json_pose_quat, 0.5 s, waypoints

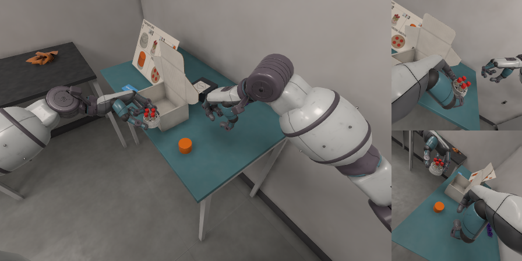R 579 -8 219, 0 0 -100, 67 74 0, 11, tips 24 36 133, 26 81 136, 9 54 93. L 569 232 221, -22 -84 -50, -97 25 1, 32, tips 21 -22 153, 22 -92 154, 9 -56 78. Base. Head 7 48. Camera 132 10 676, 66 9 -75, 13 -99 0
{"right": {"position": [0.579, -0.008, 0.219], "rotation": [0.001, -0.358, -0.934, 0.000], "gripper": 0.011, "thumb": [0.024, 0.036, 0.133], "index": [0.026, 0.081, 0.136], "middle": [0.009, 0.054, 0.093]}, "left": {"position": [0.569, 0.232, 0.221], "rotation": [0.398, 0.530, -0.685, 0.303], "gripper": 0.032, "thumb": [0.021, -0.022, 0.153], "index": [0.022, -0.092, 0.154], "middle": [0.009, -0.056, 0.078]}, "base": [0.000, 0.000, 0.000], "head": [0.130, 0.845]}

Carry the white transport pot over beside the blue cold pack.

{"right": {"position": [0.579, -0.008, 0.218], "gripper": 0.012, "middle": [0.009, 0.054, 0.092]}, "left": {"position": [0.570, 0.232, 0.220], "gripper": 0.016, "thumb": [0.026, -0.057, 0.144], "index": [0.027, -0.058, 0.145]}, "base": [-0.014, 0.078, -0.058], "head": [0.128, 0.845]}
